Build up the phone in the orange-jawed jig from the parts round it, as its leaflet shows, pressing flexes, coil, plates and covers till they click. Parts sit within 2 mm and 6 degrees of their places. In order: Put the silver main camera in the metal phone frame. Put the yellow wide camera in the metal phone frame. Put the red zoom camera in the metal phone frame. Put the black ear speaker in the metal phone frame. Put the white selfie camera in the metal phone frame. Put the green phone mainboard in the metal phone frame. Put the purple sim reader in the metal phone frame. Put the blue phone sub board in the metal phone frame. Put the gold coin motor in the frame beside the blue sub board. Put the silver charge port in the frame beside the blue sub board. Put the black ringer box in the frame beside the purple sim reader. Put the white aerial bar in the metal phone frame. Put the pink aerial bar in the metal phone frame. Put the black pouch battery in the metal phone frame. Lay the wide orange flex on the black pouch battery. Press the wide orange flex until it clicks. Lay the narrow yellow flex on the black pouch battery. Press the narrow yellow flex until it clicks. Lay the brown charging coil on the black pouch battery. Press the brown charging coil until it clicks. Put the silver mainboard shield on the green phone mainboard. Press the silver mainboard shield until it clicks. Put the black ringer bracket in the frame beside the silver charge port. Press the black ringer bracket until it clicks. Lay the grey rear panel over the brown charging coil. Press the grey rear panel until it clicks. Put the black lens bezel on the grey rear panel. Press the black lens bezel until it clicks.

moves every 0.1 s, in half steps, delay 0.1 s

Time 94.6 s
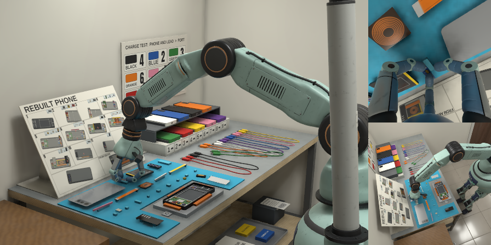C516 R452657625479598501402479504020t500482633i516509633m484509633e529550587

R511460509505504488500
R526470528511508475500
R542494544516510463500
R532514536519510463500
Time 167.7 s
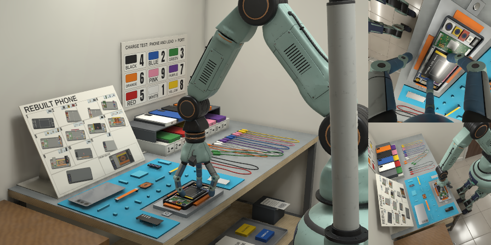C516 R513649593507600496419508559078t500453647i540525647m459524647e551514572

hold
hold
hold
R497492513489500504500
R489484525479498509500
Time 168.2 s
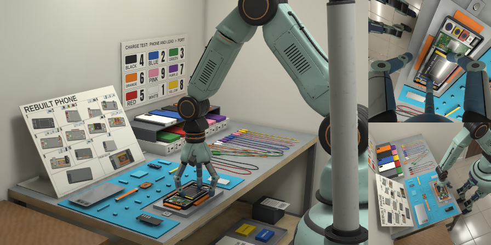C516 R513649594506600493419509558078t500453647i541524647m459524646e552515573

R486490525483498507500
R487500518
R491508508
R495508503
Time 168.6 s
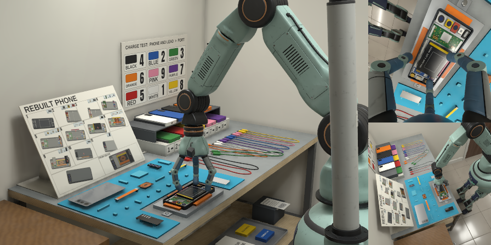C516 R510648597503599485419511557078t500453647i541524647m459524646e552517577

R497506503
R499504502
R498502499
R498502496
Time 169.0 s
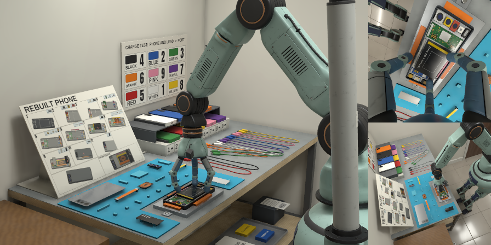C516 R510649598503599485419511557078t500453647i541524647m459524646e551517577

R497502495
R497500495
R497500495
R497500495
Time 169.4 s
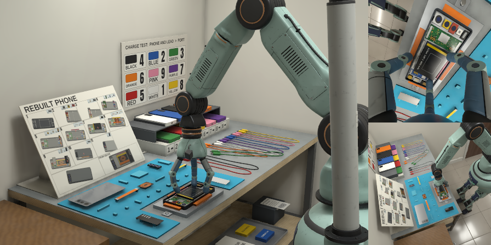C516 R509649596503599486419511557079t500453647i541524647m459524646e551517577

R498500496
R500502497
R500502497
hold
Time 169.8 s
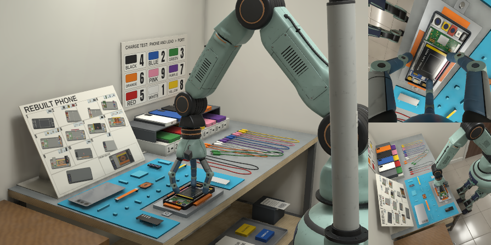C516 R509649596503599486419511557079t500453647i541524647m458524646e550517576

R502498501
R502496504
R502492504
R503488503
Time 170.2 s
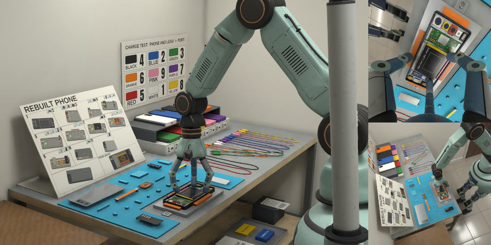C516 R509648596503599486419511557079t500453647i541524647m459524646e551517576

R502490501
hold
hold
hold
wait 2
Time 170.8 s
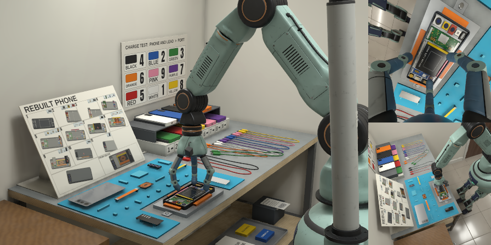C516 R509647596503599485419511557079t500453647i541524647m459524646e552516576

hold
R507502495507500498500
R516502490515500495500
R520502486519500493500
R520504486521500491500
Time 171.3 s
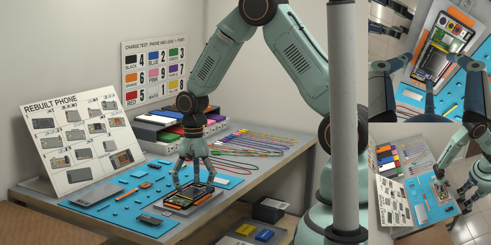C516 R512647595506600495419508558079t500453647i541524647m459524646e552514573

R513506490515500495500
R507508495508500497500
R503508500
R500508500
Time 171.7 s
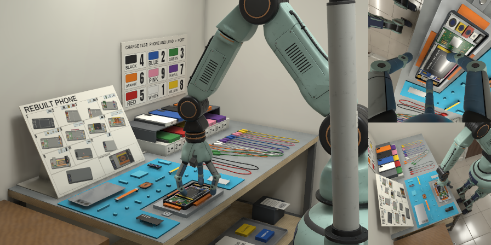C516 R514649594509600502419506558079t500453647i541523647m459524646e551514571

hold
Ri501501500
R503504500
hold
R504504498i501500501
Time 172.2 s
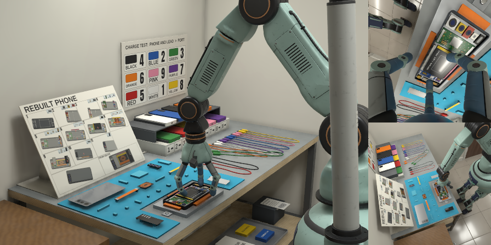C516 R514649594509600502419506558079t500453647i541524646m459524646e552514571

R504504498i501500501
hold
R503504500
Ri501498501
hold
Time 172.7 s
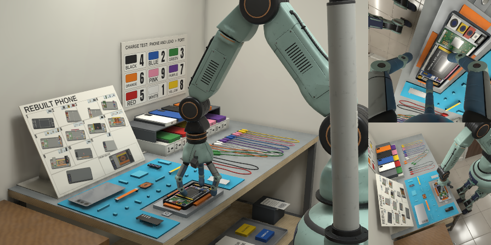C516 R515649594508600502419505558080t500453647i541526646m459524646e552513570

R503500500i501497501
R503494500
R500488500
R498486499i499500500
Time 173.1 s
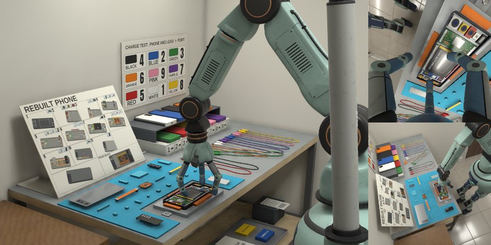C516 R515648594509600502419506558079t500453647i542523647m459524646e553513570

R500490500
hold
hold
hold
hold
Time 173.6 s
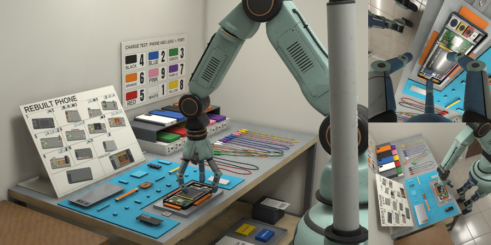C516 R515646594509600502419506558079t500453647i542523647m459524646e553512570

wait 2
R489490501t500509494i489495490m510494491
R475482502t500512490
R457486500499498502500t500512489i488494488m512493488
R443496501t500511492i490494493m510494493
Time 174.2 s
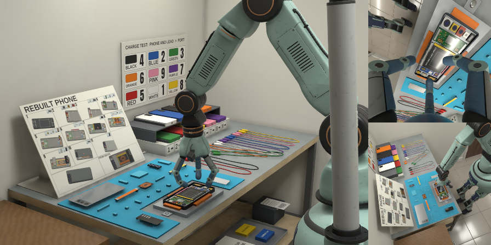C516 R510644594509600502419506558054t500465637i530518637m470517637e552513569

R435500505500498503500t500508495i491494496m510495496
R429500505499498504500i492495499m508496499
R428500504499498504500t500503499m505497499
R429500502499498504500t500503500m503498500
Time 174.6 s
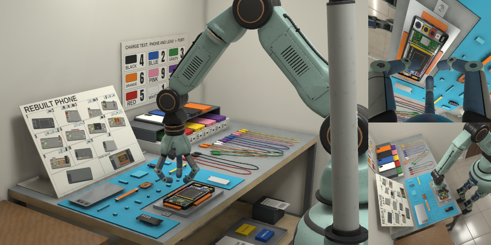C516 R495644594507600502418505557033t500473633i520511633m480512633e546518570

R429500502499498504500t500506500m502499500
R429500505499498504500t500503499i498499498m502499498
R427500505500498506500t500506497i492495495m507496495
R428500504500498506500t500501499i497498498m503498498
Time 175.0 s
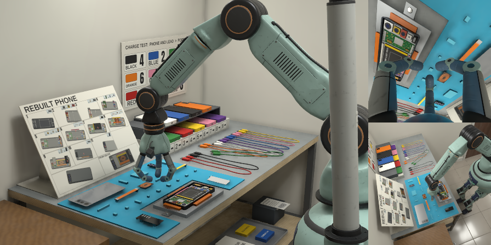C516 R479644595504600501417503555024t500478631i516509631m484510631e538525571

R431500504499498504500t500505498i493496497m507496497
R434502503499498504500t500499502i504502503m496502503
R439504503499498504500t500499502
R448506502499498504500i505503503m495503503
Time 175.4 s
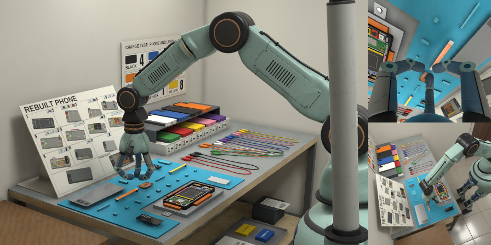C516 R464644596502600500416502554022t500480632i516509632m484509631e531534571

R467514501
R486520501500500503500i501501500
R497514500500500503500
hold
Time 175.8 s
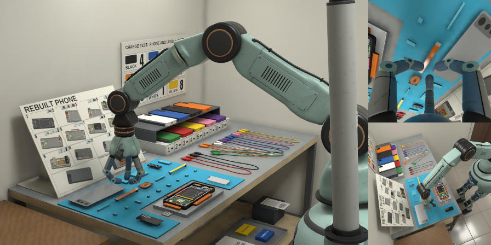C516 R459647596500600500416500554025t500479633i518510633m482510632e529538572

hold
hold
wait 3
R499514502
R497528503
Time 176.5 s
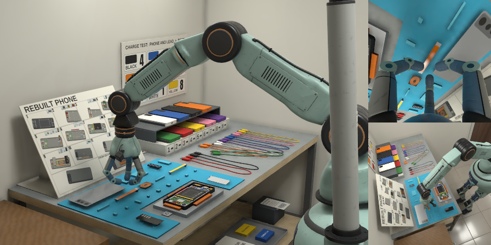C516 R459647596500600500416500554025t500479633i518510633m482510632e528538572

R497532503
R497526503
R499524502
R497520500
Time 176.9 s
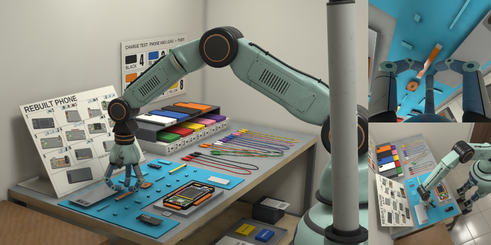C516 R459654596500600500416500554025t500479633i518510633m482510632e526542573

R498514499
R500510500
hold
Rt500505500i496498500m504498500
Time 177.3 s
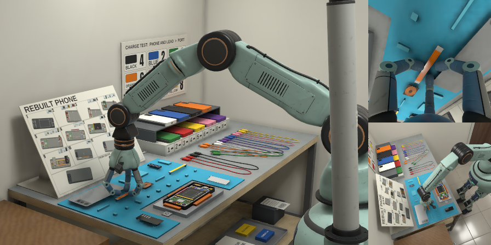C516 R459657596500600500416500554025t500479633i518510633m482510632e526544573

R501500498
Rt500505500i496497500m504497500
R501500498t500504500i496497500m504498500
R503500500t500500499i499499499m501499499
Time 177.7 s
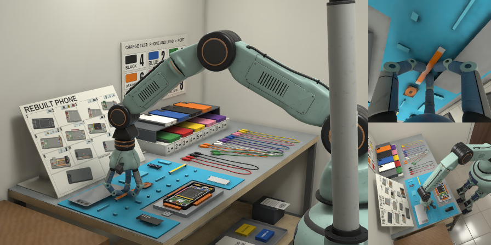C516 R459657596500600500416500554016t500484633i514508633m486508633e526543573

hold
R501502498
Rt500502500i499499500m501499500
R500498500
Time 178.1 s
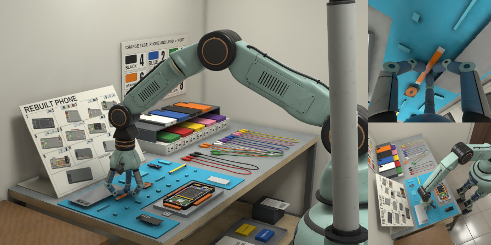C516 R459657596500600500416500554015t500484632i513508632m487508632e526543573

hold
hold
Ri499499500m501499500
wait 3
R500500500
hold
R500498500t500501499i499499499
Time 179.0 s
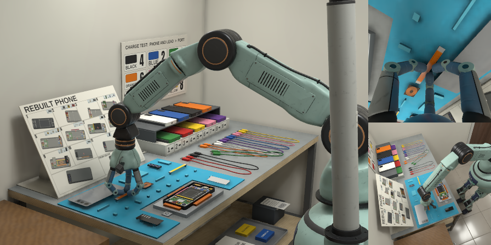C516 R459656596500600500416500554012t500485632i512507632m488507632e526543573

R501484498m501499499
R507470498
R533470499t500501500
R561480497498500499500
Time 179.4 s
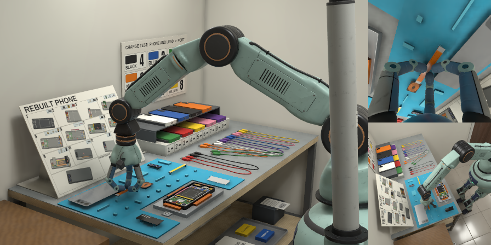C516 R462652596500600500416500554011t500486632i511507632m489507632e529538572

R580488495497500497500
R590496493498498496500
R596500493498498496500
R595500494498500496500
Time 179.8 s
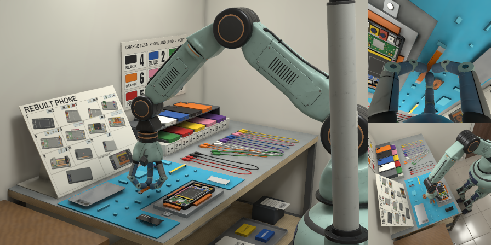C516 R482650595501600499415502553011t500486632i511507632m489507632e538526572

R595500494497500495500
R593500493497500495500
R587500494498500496500
R580500495498500496500
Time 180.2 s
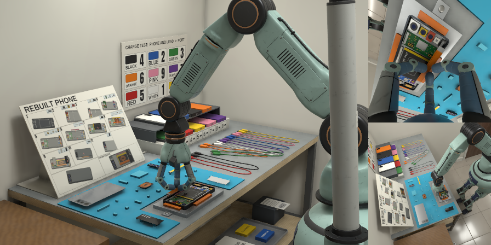C516 R502650593504600497415505553011t500486632i511507632m489507632e547518572

R559506496
R539510497
R518508500500500497500
hold
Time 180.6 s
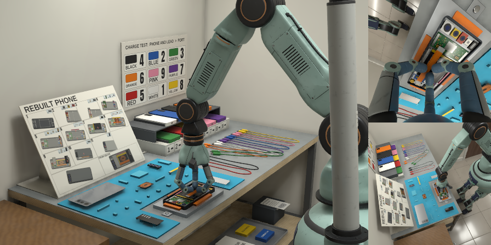C516 R512652593505600496415506553011t500486632i511507632m489507632e550516573

hold
hold
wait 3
R498504499
R498510499
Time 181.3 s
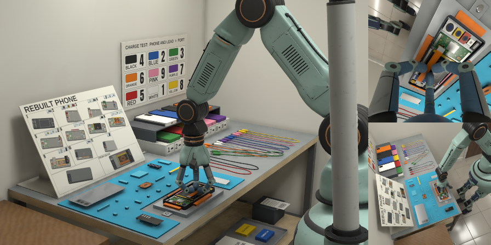C516 R512652593506600496415507553011t500486632i511507632m489507632e550516573

R500510500500500497500
R500506500
R500504500
hold
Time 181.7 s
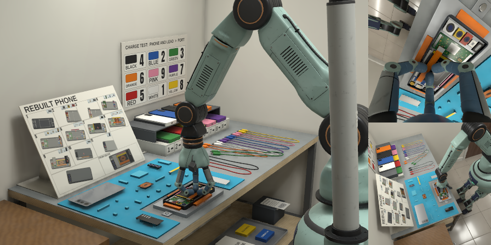C516 R512654593507600496416508553011t500486632i511507632m489507632e548517573

hold
hold
Rt500500499m499500500
Rt500496500i504502501m496502501
Rt500492501i508504501m492504501
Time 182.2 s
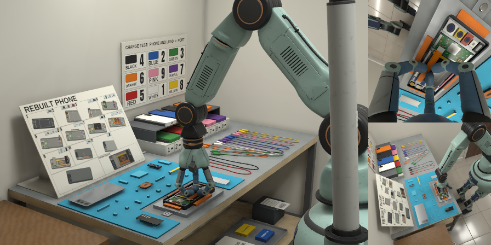C516 R512654593507600496415508553011t500485632i511507632m488507632e548517573

Rt500492501i508505501m492505501
Rt500495500
Rt500497500
hold
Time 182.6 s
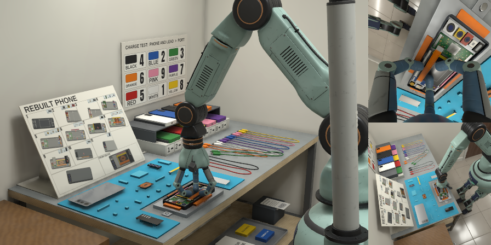C516 R512654593507600496415508553029t500477633i519511632m481511633e548517573

Ri501501500
R499500502
hold
R497500500
hold
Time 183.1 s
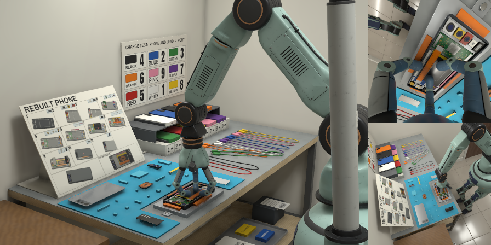C516 R512654593507600496415508553031t500476633i520512632m480512633e548518573

R499498502
R500494500
R500490500
R500492500
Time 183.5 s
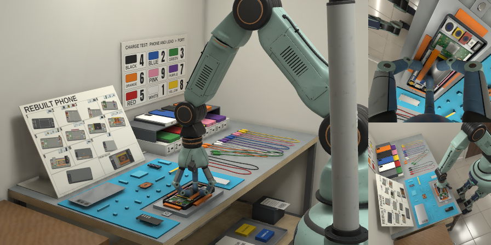C516 R511653593507600496415508553031t500476633i520512632m480512633e549517573

R500494500500500503500t500506500i496497500m504497500
R504498498502500504500
R505500497503500505500i496497500m505497500
R505502497503500505500t500504500i496497500m505498500
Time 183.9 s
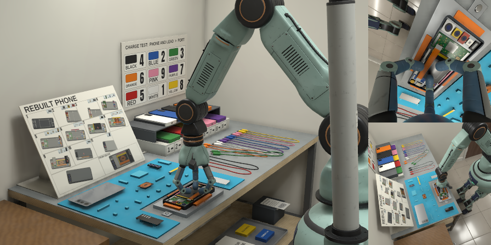C516 R512652593505600497415506553022t500481633i517510633m483509633e550516572

R505502497503500505500i496498500m505498500
R504500498503500505500t500504500i496498500m505497500
R503500497502500504500t500504500i496498500m505497500
Rt500504500i496498500m505497500
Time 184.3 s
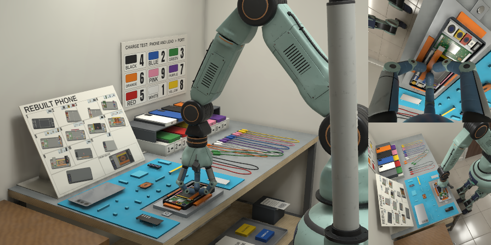C516 R513652592501600499415501553012t500486633i513507633m489507633e551514572

Rt500504500i496498500m505497500
R500500500t500505500i496497500m505497500
Rt500505500i496497500
Rt500505500i495497500m503498499
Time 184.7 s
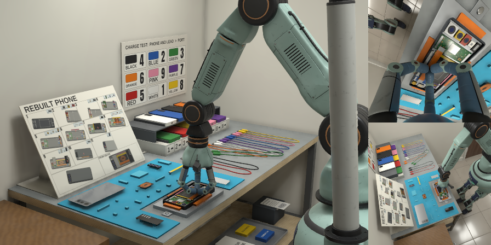C516 R513652592500600499415500553001t500491633i508504633m494504634e551514572

Rt500502498i497499498m503498497
Rt500503497i496498496m506497496
Ri496498496
Rm505497497
hold
R500502500
R500506500502500501500
R500510500
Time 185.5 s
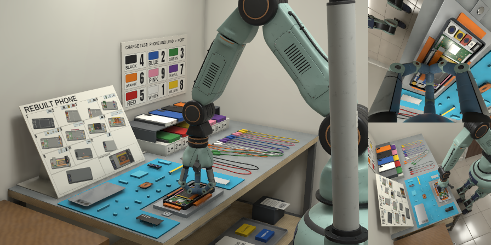C516 R513653592500600500415500553000t500492633i507504633m495503634e551515572

R500512500
R500512500m504498497
R500514500i496498498
R500516500t500507496i490495494m510495493
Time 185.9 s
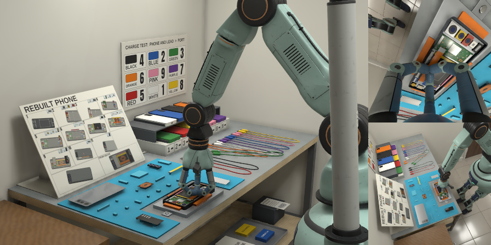C516 R513654592499600500415499553000t500492632i507504632m495503632e550515572

Rt500512492i484491488m516491487
Rt500514491i482490485m518489484
hold
hold
R502488501
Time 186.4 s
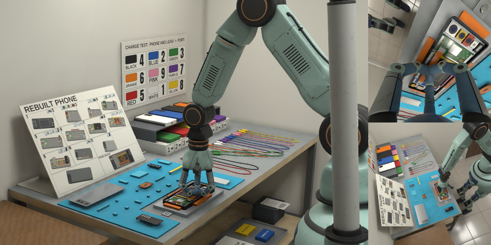C516 R513654592499600500415499553000t500494631i506503631m495503631e550515572

R498466509i483491486m518490485
R489462543t500507494i489494491m511493490
R480474578t500496498i501501497m499501497
R475488597t500488501i509506500m490506500
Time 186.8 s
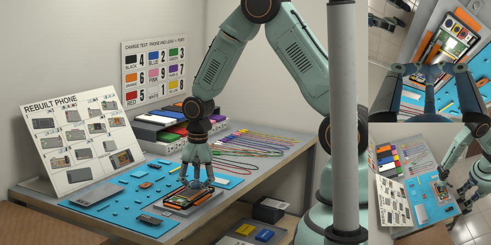C516 R511648599500600500415499553000t500493632i506503632m495503632e553514574

R472498603t500489502i510507502m489506501
R472500606t500492502m491505502
R472500606i504502501
R472500606
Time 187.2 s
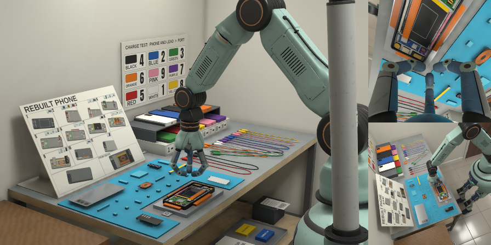C516 R505647622500600499415500553020t500481633i516509633m485509633e550522585

R472500603
R473500601
R476500595
R480502575
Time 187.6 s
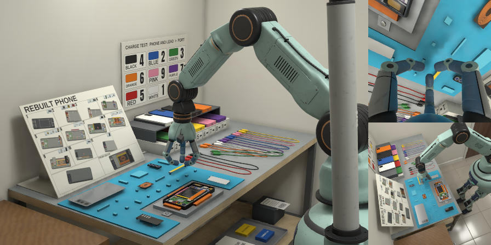C516 R498647644500600499415500553022t500481633i516509633m484509633e548534596

R487502552
R492500528
hold
hold
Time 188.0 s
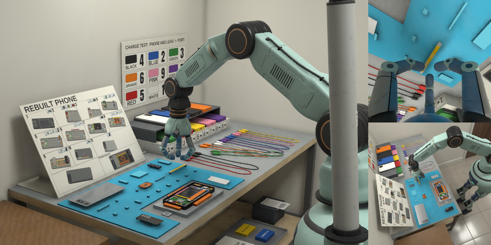C516 R496647654500600500415500553022t500481633i516509633m484509633e547539600

hold
hold
hold
hold
R499514502
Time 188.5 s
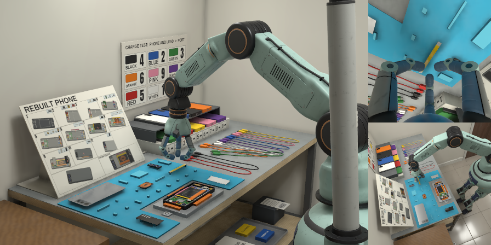C516 R496647654500600500415500553022t500481633i516509633m484509633e547539600

R497526500
R497530500
R497528500500502500500
R499524502
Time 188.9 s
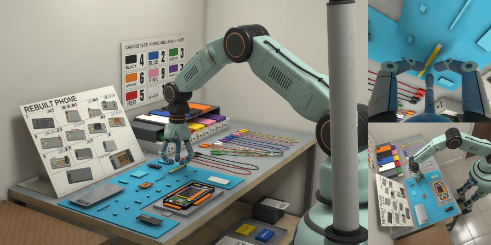C516 R495653654500600500415500553022t500481633i516509633m484509633e545543601

R499520502
R500514500
R500510500
hold
